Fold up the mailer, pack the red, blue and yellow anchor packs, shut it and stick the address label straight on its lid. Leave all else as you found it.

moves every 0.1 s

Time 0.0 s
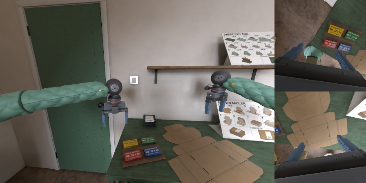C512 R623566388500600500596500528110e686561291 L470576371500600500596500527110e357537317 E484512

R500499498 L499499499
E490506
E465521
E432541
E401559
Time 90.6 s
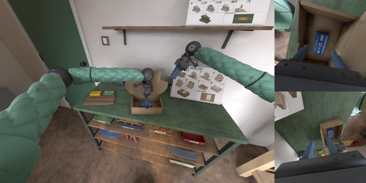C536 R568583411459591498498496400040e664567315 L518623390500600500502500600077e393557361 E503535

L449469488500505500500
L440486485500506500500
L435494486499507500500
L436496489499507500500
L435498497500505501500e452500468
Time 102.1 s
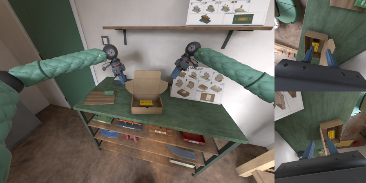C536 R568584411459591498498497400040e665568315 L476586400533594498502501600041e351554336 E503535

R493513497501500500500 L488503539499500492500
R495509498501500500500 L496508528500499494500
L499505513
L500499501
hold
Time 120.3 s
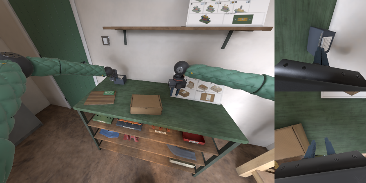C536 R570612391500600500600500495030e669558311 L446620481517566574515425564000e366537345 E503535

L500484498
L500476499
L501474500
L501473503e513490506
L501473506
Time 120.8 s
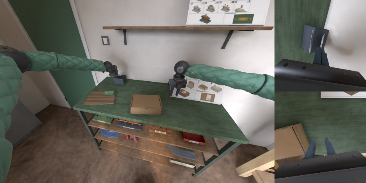C536 R570611390500600500600500495030e669558310 L447609482517567572515426565000e366531344 E503535

L502472506
L506465499
L512459489500499500500e508483500
L522468473500498500500e506483499
L531485460500498500500e505489500
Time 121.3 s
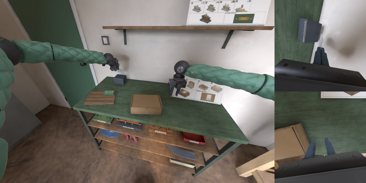C536 R570611390500600500600500495030e669558310 L454593476516567573514426566000e367521341 E503535

L535497454500498500500e506494502
L536500454500497500500
L536501454500497500500
L534500455500498500500
L535499453500498500500e513496507
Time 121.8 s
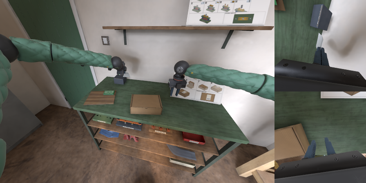C536 R570612391500600500600500495030e669558310 L472593453512567574511425566000e367518340 E503535

R499498498 L536499453500497500500e517494509
L535499454e518496510
L535500454499498500500e519497511
L534500455499497500500e522497512
L535500455e525496513
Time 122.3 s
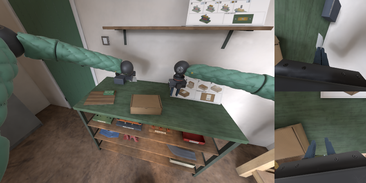C536 R570611391500600500600500495030e669558311 L491593430509567574508426566000e374513343 E503535

L535500453500498500500e527495513
L536499453500498500500
L535499453500497500500
L534499454500497500500e535497515
L534500455500498500500e537495514
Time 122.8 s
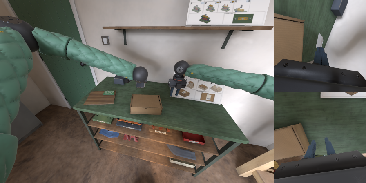C536 R570611391500600500600500495030e668558311 L509594406505567574505425566000e389509349 E503535

L534501456500498500500e539498515
L532506457500498500500e541503516
L528511462500498500500e539505515
L516509478
L505502491
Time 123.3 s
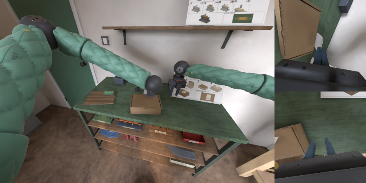C536 R570612391500600500600500495030e668558311 L522598389503567575503425566000e406508355 E503535

hold
hold
hold
hold
hold
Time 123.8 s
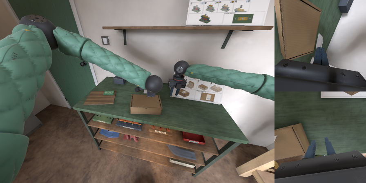C536 R570611391500600500600500495030e668558311 L523597389503567575503425567000e406508355 E503535

L498498500
hold
hold
hold
hold
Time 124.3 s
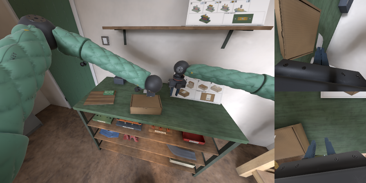C536 R570611391500600500600500495030e668558311 L522597389503567574503425567000e406508355 E503535

L499506499
L499514499
L499514499
L499510498
L498508496
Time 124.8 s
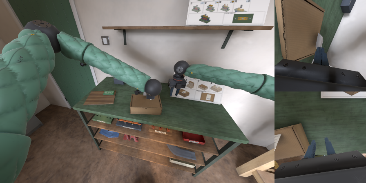C536 R570612391500600500600500495030e668558311 L522603389503567574503426567000e407511356 E503535

L498508494
L499509491
L499511488e508509505
L499514487e508510506
L499515487e508512506
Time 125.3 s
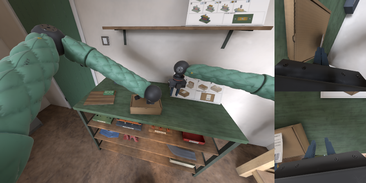C536 R570612391500600500600500495030e668558311 L522609385503567575503425566000e409514358 E503535

L498517489
L498517491
L498516493
L499515495
L499509497
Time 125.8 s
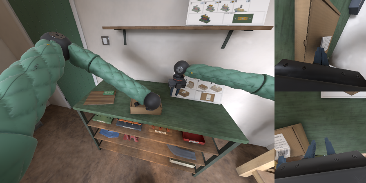C536 R570611391500600500600500495030e668558311 L522618381503567574503425567000e411521361 E503535

L499502498
hold
hold
L499499498499499500512
hold
hold
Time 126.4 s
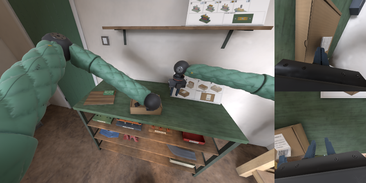C536 R570611391500600500600500495030e668558311 L522619380503567574503426567011e412521361 E503535

hold
hold
hold
L499498497
L499496493
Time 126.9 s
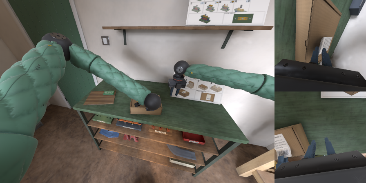C536 R570611391500600500600500495030e668558311 L522619380503567574503426567012e412521361 E503535

L499491486e502496500
L499485479e504491498
L489478480498500500500
L472470487493500500500
R488498501501500500496 L456470497489500500540e440483476
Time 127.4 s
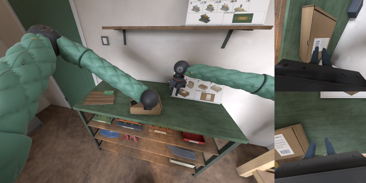C536 R569611391500600500600500495030e667558311 L514609373503572570503430572012e405515358 E503535

R469499506 L447476503489500500540e432488472
R456501509 L444486507490500500540e435497471
R453502511 L443491510491500500500e436502469
R453501510 L444491511492500500500e439504466
R454500509 L445491509492500501500e442507465
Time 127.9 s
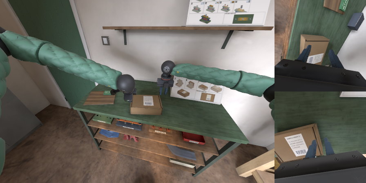C536 R548613396500600500600500495026e656558325 L487602377503582557503443582060e371511340 E503535

R455501508 L445491508492500501500e447509464
R455502508 L445491509492500501500e450510463
R454506507 L445491509492500500500e454511462
R456512506 L445492509492500500500e458513463
R467512503 L457493507493499500500e471511473
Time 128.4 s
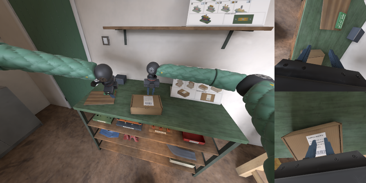C536 R525617400500600500600500495026e639560340 L458599382503590544504456590060e344515319 E503535

R485506501 L479496503
R499500499 L498498500499500501500
L504498499
hold
R500498499
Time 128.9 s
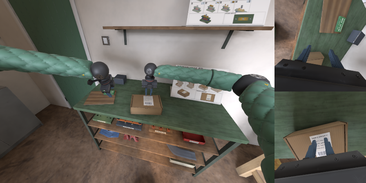C536 R523618400500600500600500495026e636561342 L455598383502591542504458591060e340516315 E503535

hold
L499499498
hold
hold
hold
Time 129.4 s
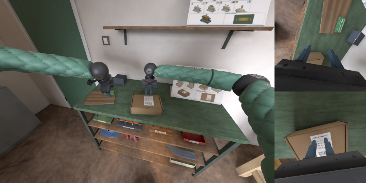C536 R523618400500600500600500495026e636560342 L455598383502591542504458591060e340517314 E503535

hold
R501506498
R501513497
R501515498
R501513499
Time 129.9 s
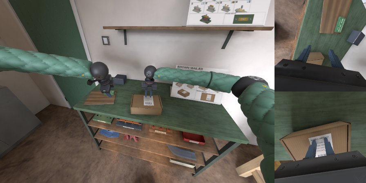C536 R523622400500600500600500495026e636563342 L455598383502591542504458591060e340517314 E503535

R501507499
R501501498
R501498498
R501494495
R500492480
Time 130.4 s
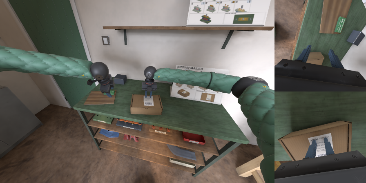C536 R523623398500600500600500495026e636563341 L455598383502591542504458591060e340517314 E503535

R499493465
R499501471
R500508487
R500508498
R501502500
